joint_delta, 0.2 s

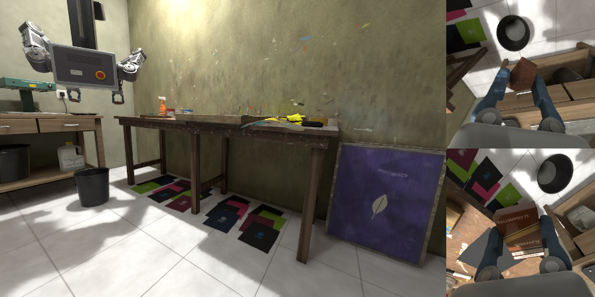R joints 138 23 51 136 49 -20 15, 271 -134 841, 0 0 -100, 0 100 0, 53. L joints 145 18 43 137 38 -21 16, 270 137 841, 0 0 -100, 0 100 0, 31. Torso joints 357. Base. Camera -1385 -183 770, 85 -48 -20, -48 -87 3

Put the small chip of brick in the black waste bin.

R502503499505500501501497 L499498503502499500505470 B528534526
